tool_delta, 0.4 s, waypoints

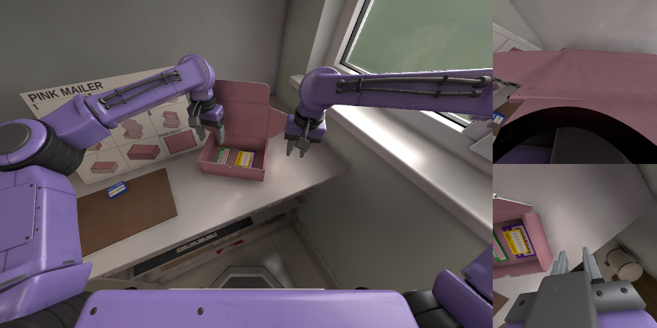R 154 379 351, 2 100 8, 99 0 -17, 30. L -119 390 423, 1 100 0, 96 -1 -29, 61. Base. Head 0 52. Camera 499, 0 78 62, 100 0 0

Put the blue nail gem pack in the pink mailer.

R500500500500500500500 L434382514501499522500 B500500500
